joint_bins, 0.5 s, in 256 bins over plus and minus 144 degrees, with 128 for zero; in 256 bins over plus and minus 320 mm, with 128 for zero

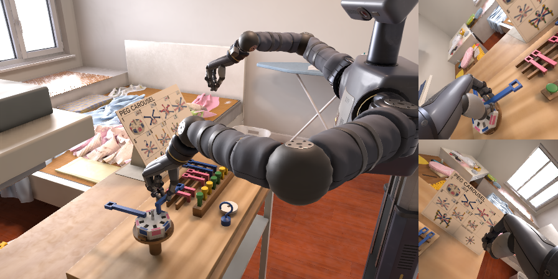R joints 118 67 -104 118 65 -73 63, 546 -306 1147, 14 -2 -99, 98 -16 14, 0, tips 14 39 123, 21 48 125, 4 50 125, -12 51 122, -28 53 109. L joints 96 55 -102 105 65 -58 43, 579 234 999, -3 9 -100, -96 27 5, 7, tips 15 -36 124, 24 -59 125, 6 -58 125, -10 -43 56, -22 -42 51. Torso joints 728. Base. Camera 328 914 1486, 17 -89 -41, -98 -19 0

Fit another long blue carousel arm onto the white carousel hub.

128 128 128 128 128 128 128 0 128 128 128 128 128 128 128 128 128 128 128 128 128 128 128 127 130 128 129 127 131 129 0 128 128 128 128 128 128 128 128 128 128 128 128 128 128 128 128 128 128 128
